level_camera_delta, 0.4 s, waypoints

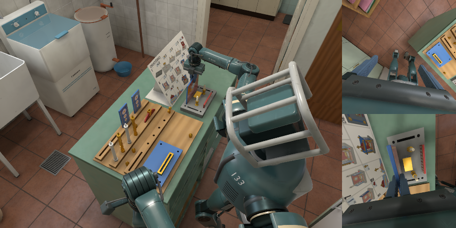R 123 947 1107, 0 100 2, 89 1 -46, 8. L -72 708 243, 0 100 0, -5 0 100, 110. Base. Camera 1108, -1 75 66, 100 1 0

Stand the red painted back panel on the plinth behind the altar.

R500508500499500500492 L500500500 B500500500
